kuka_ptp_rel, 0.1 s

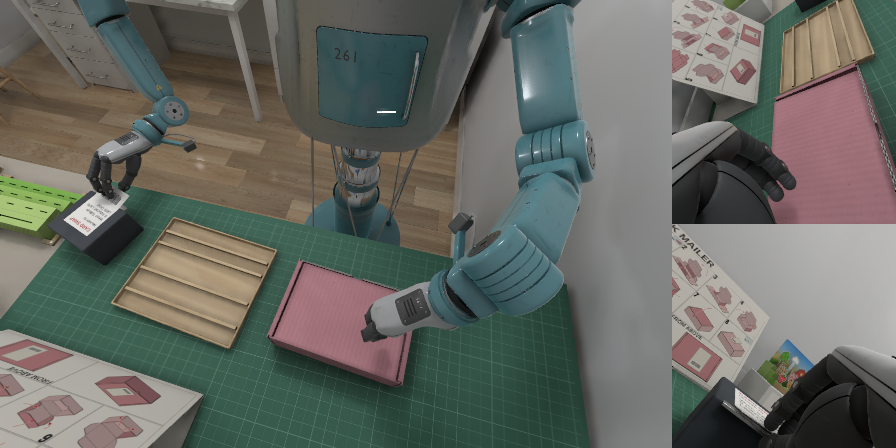R joints 47 88 -110 114 -53 -76 150, 365 -519 85, 66 -26 -71, 62 -34 71, 5, tips 15 35 125, 21 54 126, 4 56 126. L joints 61 17 -43 71 61 -84 -32, 558 108 140, -6 15 -99, -39 91 16, 37, tips 16 -21 124, 21 -73 125, 4 -73 125. Torso joints 377. Base. Camera 688 26 630, -51 -7 -86, -16 99 1

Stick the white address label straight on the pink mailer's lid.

R: PTP_REL {A1 -0.03, A2 0.10, A3 -0.02, A4 0.21, A5 -0.03, A6 -0.09, A7 -0.07}
R: GRIP(0.0)
R: SET_thumb({thumb_x 0.1, thumb_y 1.5, thumb_z 0.2})
R: SET_index({index_x 0.0, index_y 1.9, index_z 0.4})
R: SET_middle({middle_x -1.0, middle_y 3.1, middle_z 0.5})
L: GRIP(36.8)
